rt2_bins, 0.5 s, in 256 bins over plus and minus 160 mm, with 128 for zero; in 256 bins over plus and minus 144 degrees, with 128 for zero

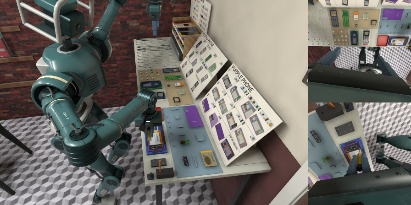R 392 -194 99, 0 0 -100, -99 -13 0, 13. L 381 263 400, 0 0 -100, 0 -100 0, 110. Base. Camera 488 -760 776, -9 75 -65, 99 11 -2

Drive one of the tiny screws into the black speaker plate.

0 128 128 128 128 128 183 255 128 128 128 128 128 128 0 128 128 128
